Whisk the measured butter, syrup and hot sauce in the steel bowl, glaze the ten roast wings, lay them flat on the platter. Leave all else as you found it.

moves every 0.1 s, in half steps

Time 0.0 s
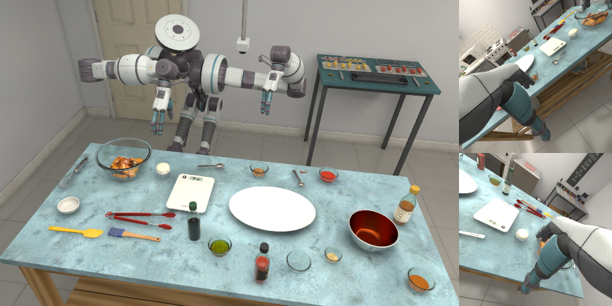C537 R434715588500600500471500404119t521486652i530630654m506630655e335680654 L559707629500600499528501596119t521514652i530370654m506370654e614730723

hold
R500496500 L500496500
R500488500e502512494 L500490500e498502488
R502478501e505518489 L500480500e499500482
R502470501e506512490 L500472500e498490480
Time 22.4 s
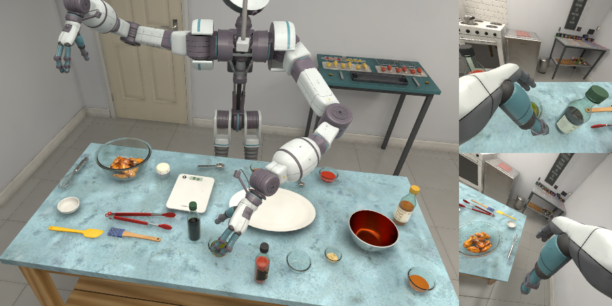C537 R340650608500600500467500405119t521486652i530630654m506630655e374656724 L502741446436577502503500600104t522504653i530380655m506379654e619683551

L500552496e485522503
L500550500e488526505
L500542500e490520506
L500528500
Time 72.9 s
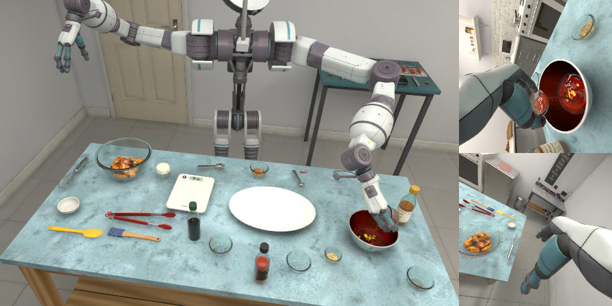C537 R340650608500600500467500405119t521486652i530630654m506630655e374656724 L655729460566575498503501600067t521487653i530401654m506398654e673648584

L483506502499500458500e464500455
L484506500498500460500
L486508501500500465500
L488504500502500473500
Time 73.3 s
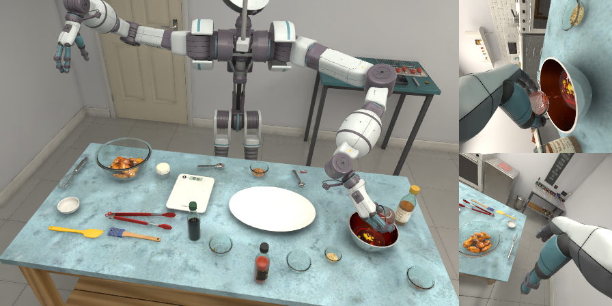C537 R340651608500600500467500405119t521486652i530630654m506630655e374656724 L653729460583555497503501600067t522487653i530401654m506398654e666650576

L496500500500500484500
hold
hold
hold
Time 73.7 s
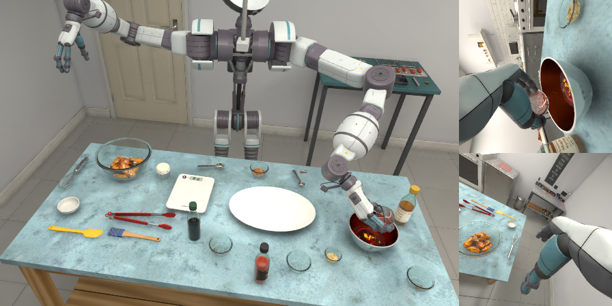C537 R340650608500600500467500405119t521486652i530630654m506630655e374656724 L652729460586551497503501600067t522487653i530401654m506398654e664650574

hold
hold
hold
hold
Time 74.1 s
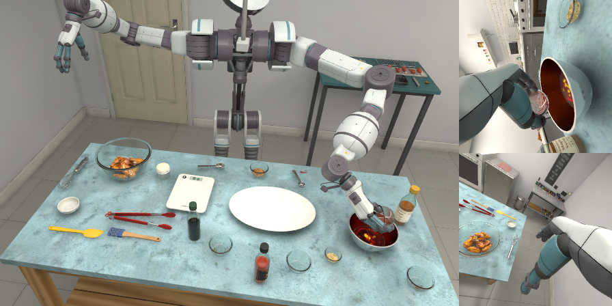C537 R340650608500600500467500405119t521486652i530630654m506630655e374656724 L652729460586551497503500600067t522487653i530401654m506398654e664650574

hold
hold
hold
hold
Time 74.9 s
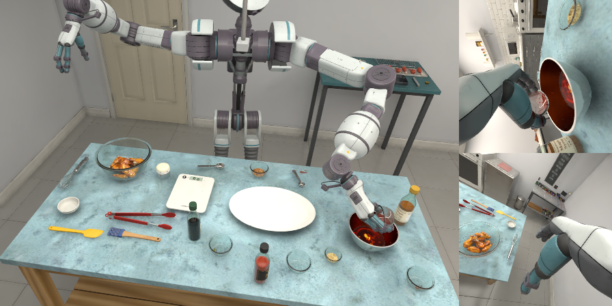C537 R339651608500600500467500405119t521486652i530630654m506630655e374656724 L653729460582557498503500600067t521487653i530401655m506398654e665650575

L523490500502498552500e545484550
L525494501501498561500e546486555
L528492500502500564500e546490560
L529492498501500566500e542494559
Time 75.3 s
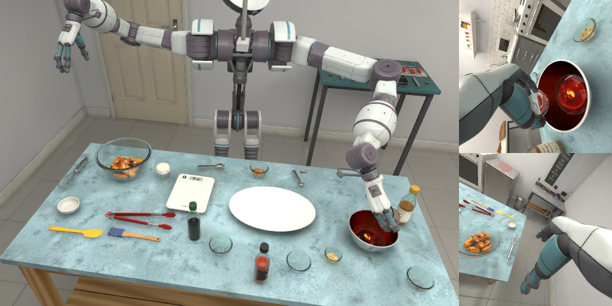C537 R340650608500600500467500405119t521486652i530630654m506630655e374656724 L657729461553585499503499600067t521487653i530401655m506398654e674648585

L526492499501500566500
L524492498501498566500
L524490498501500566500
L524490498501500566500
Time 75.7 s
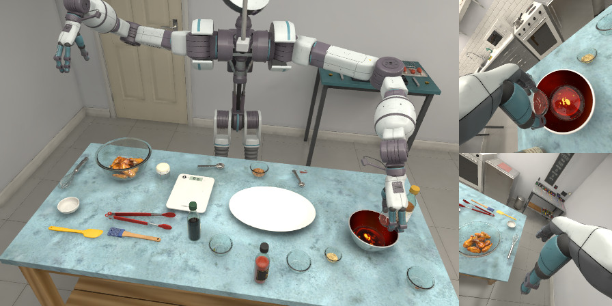C537 R340650608500600500467500405119t521486652i530630654m506630655e374656724 L660728460512599500503499600067t521487653i530401655m506398654e680648594

L522492499501498566500
L519494504502498564500
L505494526501500557500
L489492554500504547500e527518553
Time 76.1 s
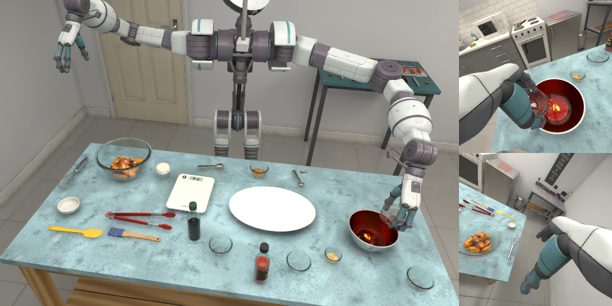C537 R340650608500600500467500405119t521486652i530630654m506630655e374656724 L660727463472596502503499600067t521487653i530401655m506398654e682654599

L472486590499506534500e540502577
L459482613500508523500e544492598
L454480626502510517500e542486606
L451484627503512515500
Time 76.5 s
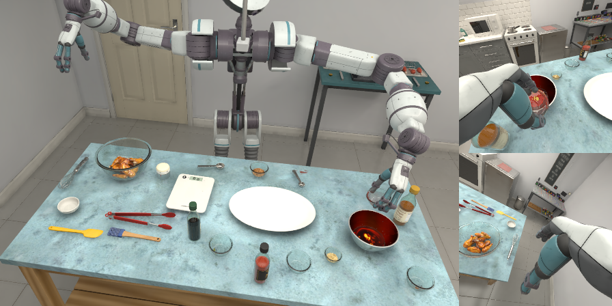C537 R340650608500600500467500405119t521486652i530630654m506630655e374656724 L652723485458591503509501600067t521487653i530401655m506398654e690653617

L451490627503512515500
L450494624504512516500
L450504624504512516500
L453516623505512515500
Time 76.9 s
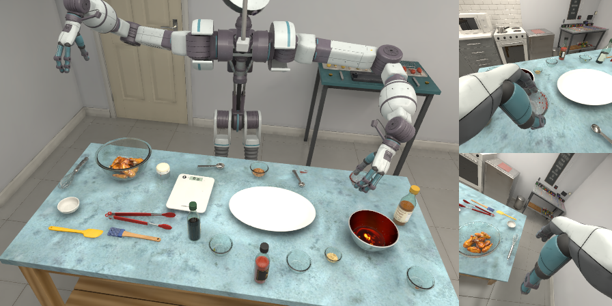C537 R340650608500600500467500405119t521486652i530630654m506630655e374656724 L642723510450586508517501599067t521487653i530401655m506398654e695650637

L453532623505510515500
L452542620505510515500
L453548619504512516500
L455550615505512515500
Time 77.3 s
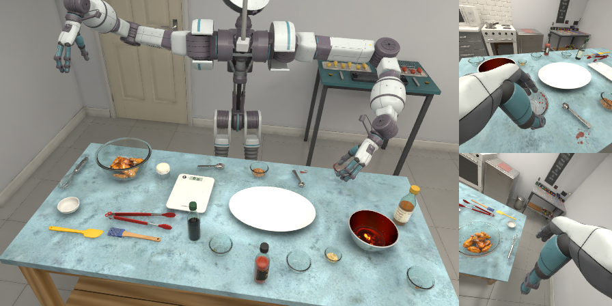C537 R340650608500600500467500405119t521486652i530630654m506630655e374656724 L632731534443581513524501597067t521487653i530401655m506398654e697647651

L462550600505510515500
L467552583505508512500
L479558551
L489566526
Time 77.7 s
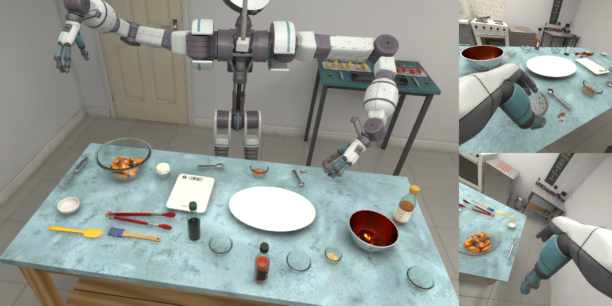C537 R340650608500600500467500405119t521486652i530630654m506630655e374656724 L627742548439577517528501596067t521487653i530401655m506398654e697645657

L495562509502502501500t502481498
L501550503
L500538500
L500528500
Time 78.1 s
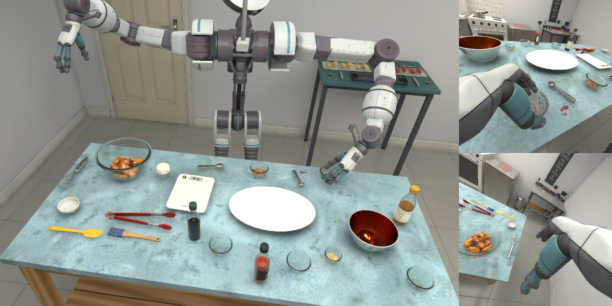C537 R340650608500600500467500405119t521486652i530630654m506630655e374656724 L626752548438577518528500596067t521487653i530401655m506398654e697649653

L500516500
hold
hold
hold
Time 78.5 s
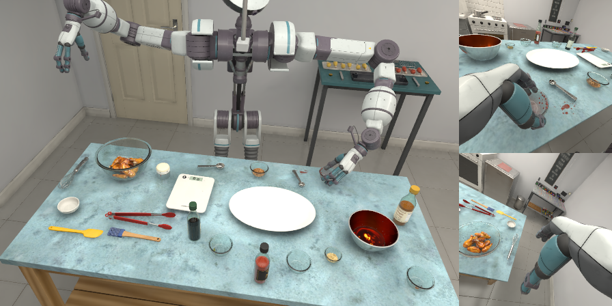C537 R340650608500600500467500405119t521486652i530630654m506630655e374656724 L626753548438577518528500596067t522487653i530401655m506398654e697649652

Lt501490500i499506500m500504500
Lt499500500i500501500m500501500
Lt500501500i500499500m500499500
hold
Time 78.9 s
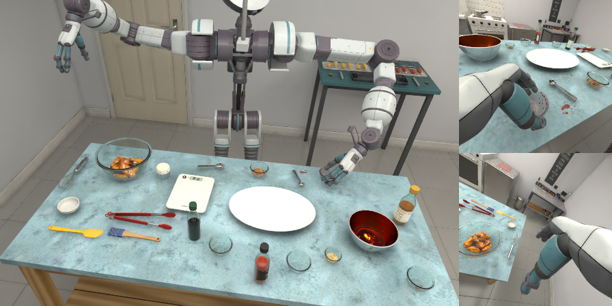C537 R340650608500600500467500405119t521486652i530630654m506630655e374656724 L626753548438577518528500596071t521489653i530400655m506397654e697649652

Lt501500500i500499500m500499500
Li500499500m500499500
Lt500504500i500495500m500495500
Lt500508500i500490500m500492500
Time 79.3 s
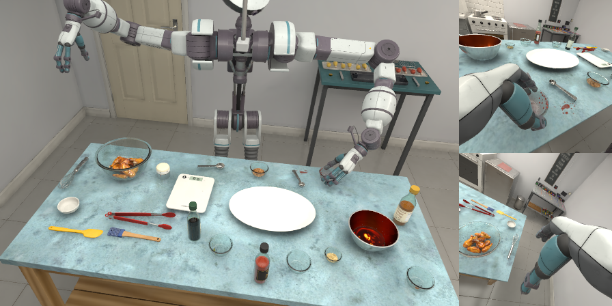C537 R340650608500600500467500405119t521486652i530630654m506630655e374656724 L626753548438577518528500596076t522491653i530396655m506394654e697649652

Lt500510500i500488500m500489500
Lt500508500i500489500m500491500
Lm500495500
hold
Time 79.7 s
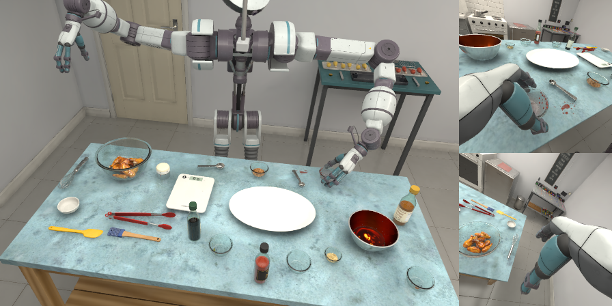C537 R340650608500600500467500405119t521486652i530630654m506630655e374656724 L626753548438577518528500596096t522501653i530384655m506384654e697649652

Li499500500
hold
hold
hold
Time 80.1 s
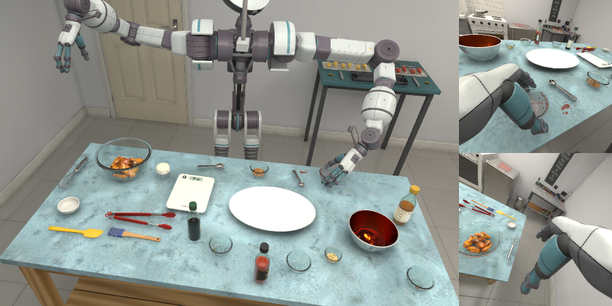C537 R340650608500600500467500405119t521486652i530630654m506630655e374656724 L626753548438577518528500596097t522501653i530384655m506384654e697649652

hold
hold
L500484500
L500456500
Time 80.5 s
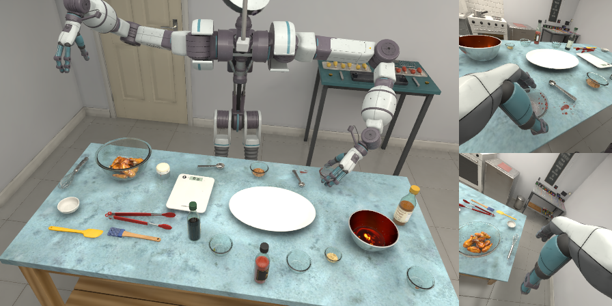C537 R340650608500600500467500405119t521486652i530630654m506630655e374656724 L626751548438577518528500596097t522501653i530384655m506384654e697649652

L495434497
L484426491499502497500
L460436474498508496500
L431450452495514492500
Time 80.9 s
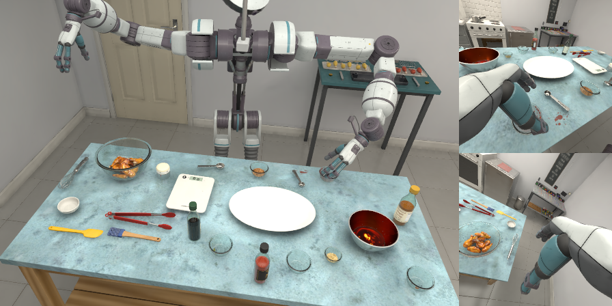C537 R340650609500600500467500405119t521486652i530630654m506630655e374656724 L621737545441578519531501595097t522501653i530384655m506384654e697646655

L404468434494518490500
L389476425494520487500e489532396
L384480425494520487500
L377478425490522485500
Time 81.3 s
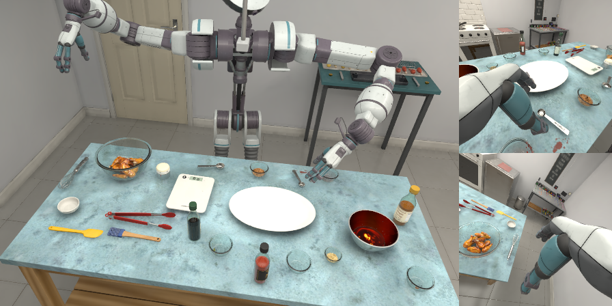C537 R340650608500600500468500405119t521486652i530630654m506630655e374656724 L600733531450584523544501590097t522501653i529384655m506384654e695652638

L367480433490524485500
L374484449490520485500
L369484458489520487500e458510382
L367488470487520490500e455504387
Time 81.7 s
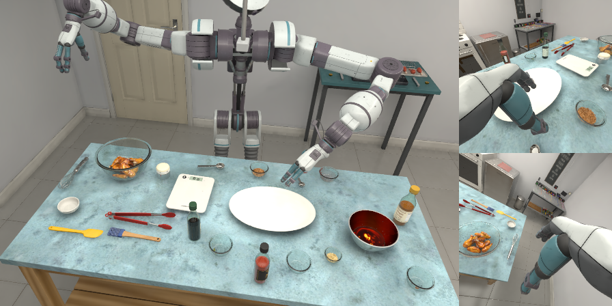C537 R340650608500600500467500405119t521486652i530630654m506630655e374656724 L575730521463590524557502582097t522501653i529384655m506384654e688656612

L365490481487522490500e448502391
L365492492486520492500e444504398
L364488499484520491500e441502400
L364494506486520492500e433506400
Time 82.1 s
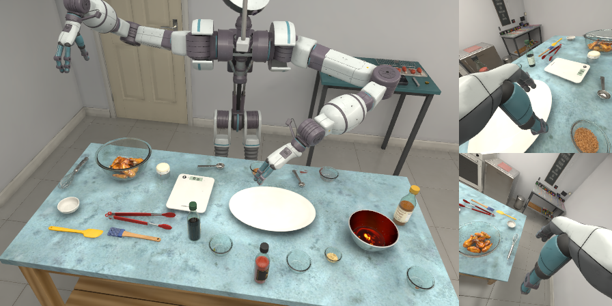C537 R340651608500600500467500405119t521486652i530630654m506630655e374656724 L548728519472594520568504573097t522501653i529384655m506384654e677656590

L364494506485520494500e425506402
L362490505485520494500e417504405
L362492505485520494500e409506407
L362494505486520492500e402506407
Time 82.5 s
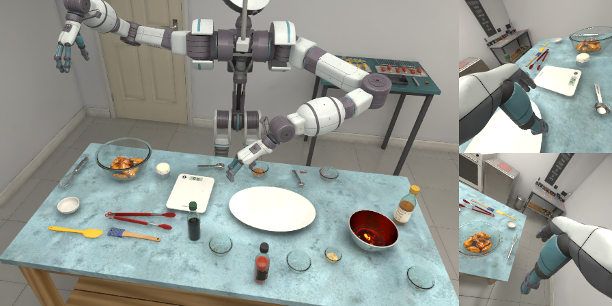C537 R340650608500600500467500405119t521486652i530630654m506630655e374656724 L520727520480597515578507562097t522501653i529384655m506384654e660657570

L364494506485520494500e396504413
L364494506485518494500e388502418
L364494506483518493500e382500424
L364492506483520493500e375498429
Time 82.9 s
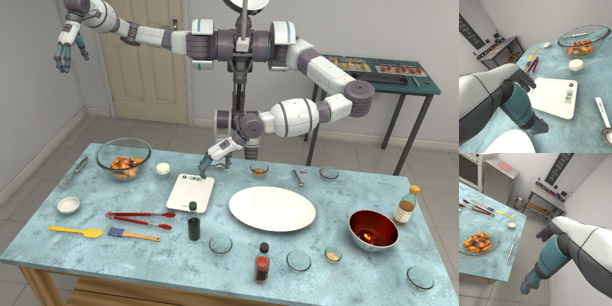C537 R340650608500600500467500405119t521486652i530630654m506630655e374656724 L493726520487599507586508550097t522501653i529384655m506384654e637658553

L364494506485520494500e373496436
L365494504485520494500e368494445
L364494506486520492500e363490452
L364494506485520494500e361488460
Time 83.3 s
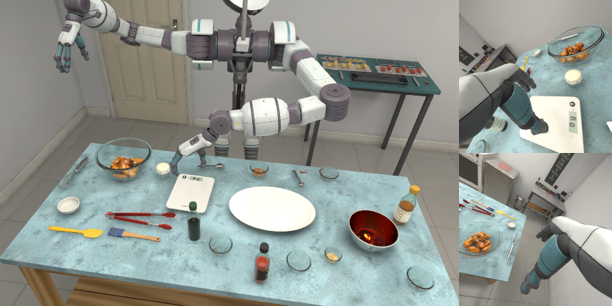C537 R340650608500600500467500405119t521486652i530630654m506630655e374656724 L466725521493600499593506536097t522501653i529384655m506384654e610656542

L364494506485520494500e361486469
L365494504483520493500e359486479
L365494504483520493500e357486487
L364494506485520494500e357486495
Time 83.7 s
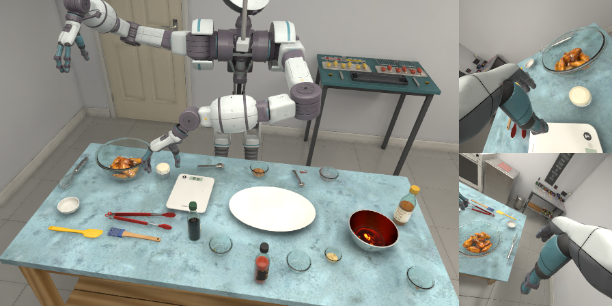C537 R340650608500600500467500405119t521486652i530630654m506630655e374656724 L438723522498599490597504522097t522501653i529384655m506384654e581653537

L367496505485518494500e362512505
L371494505485518494500e372552517
L389496504487516495500e389562523
L413498502490512497500
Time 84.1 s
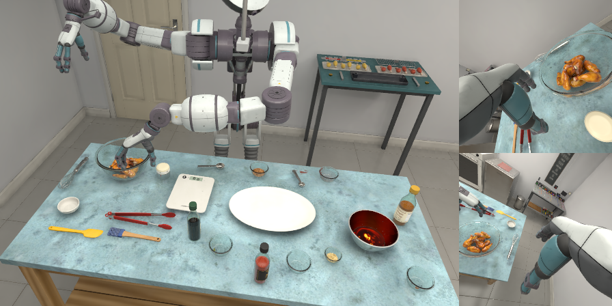C537 R339651608500600500467500405119t521486652i530630654m506630655e374656724 L414723523502598482599500510097t522501653i529384655m506384654e555659539

L447496499491508499500
L478498498
hold
hold
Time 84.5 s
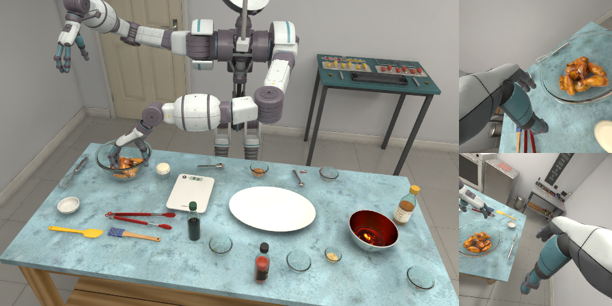C537 R340650608500600500467500405119t521486652i530630654m506630655e374656724 L409722523502598479600500508097t522501653i529384655m506384654e547660541

L501500498500500500500
hold
hold
hold
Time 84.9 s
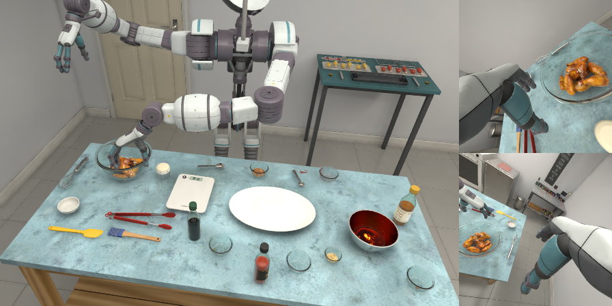C537 R340650608500600500467500405119t521486652i530630654m506630655e374656724 L409722523502598479600500508097t522501653i529384655m506384654e547660541

hold
B500499499
B500495496
L500500500 B499489491
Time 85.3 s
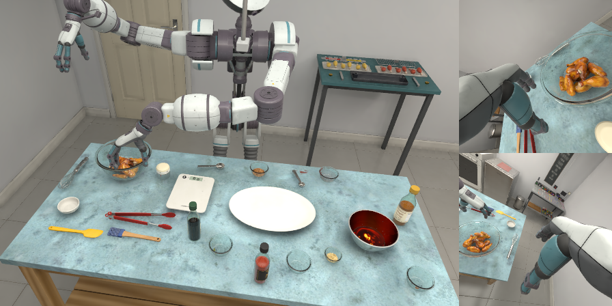C537 R339650609500600500467500406119t521486652i530630654m506630655e374656725 L408722523501598479600500507097t522501653i529384655m506384654e546660541

B497482486
B496476482
B496471478
B495467474
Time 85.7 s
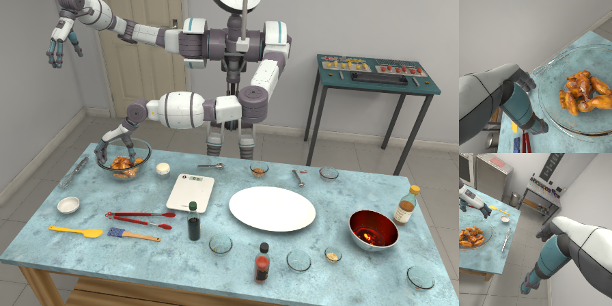C537 R326650621500600500462500408119t521486652i530630654m506630655e369656733 L390722531500598479600500502097t522501653i529384655m506384654e532660541

B495464472
B494463471
B494462470
B494462470
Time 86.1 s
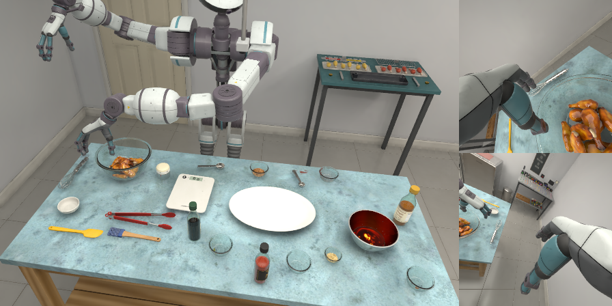C537 R309650639500600500454500411119t521486652i530630654m506630655e360656748 L365722545499598479600500494097t522501653i529384655m506384654e508660543

B495464472
B495467474
B496470476
B496474480
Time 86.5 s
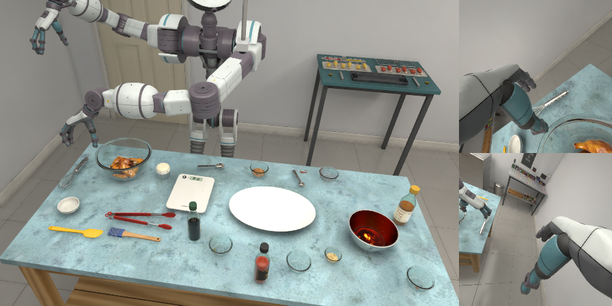C537 R294651657500600500448500415119t521486652i530630654m506630655e354656762 L344722559497598479599500486097t522501653i529384655m506384654e485660547

B497480484
B498486489
B499492494
hold
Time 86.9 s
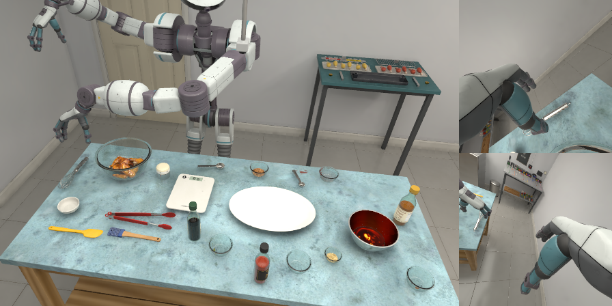C537 R289651665501600499446500416119t521486652i530630654m506630655e351656768 L336722565497598479599500484097t522501653i529384655m506384654e475660549

hold
hold
hold
hold
